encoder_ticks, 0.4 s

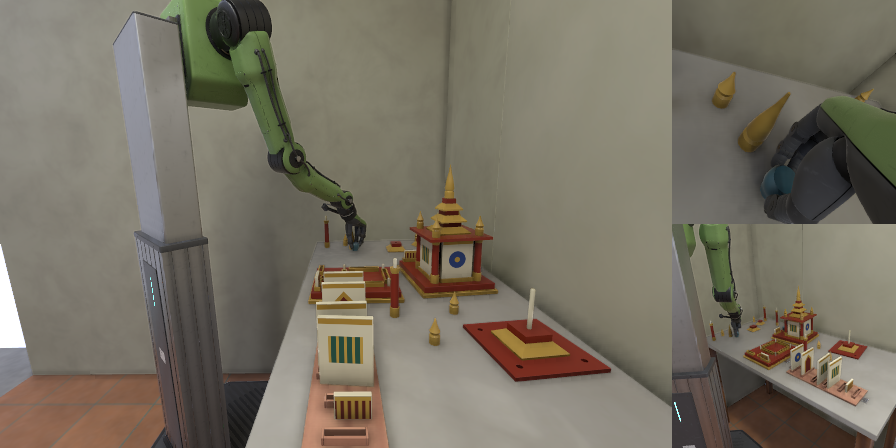R joints 16 -5 48 -28 -8, 538 -93 37, 0 0 -100, 99 13 0, 25, tips 15 26 124, 24 66 126, 6 68 125, -10 41 58. Torso joints 933. Base. Camera -349 -898 354, 68 70 -19, 71 -70 -3
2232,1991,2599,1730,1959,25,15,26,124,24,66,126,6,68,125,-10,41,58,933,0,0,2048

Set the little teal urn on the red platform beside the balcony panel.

2101,2016,2836,1616,1997,10,16,38,122,23,60,124,6,64,124,-10,42,57,933,0,0,2048
